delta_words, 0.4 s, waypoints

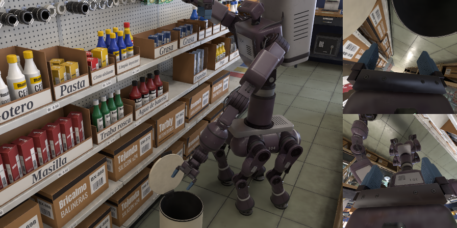R 182 284 1858, 0 100 0, -24 0 97, 94. L 65 1086 1444, -58 76 -29, 76 37 -53, 94. Camera 1594, 1 43 90, 100 -1 0

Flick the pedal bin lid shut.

R right 0 L right 6 up 11 away 15 tipnear 1 cw 3 tipright 1
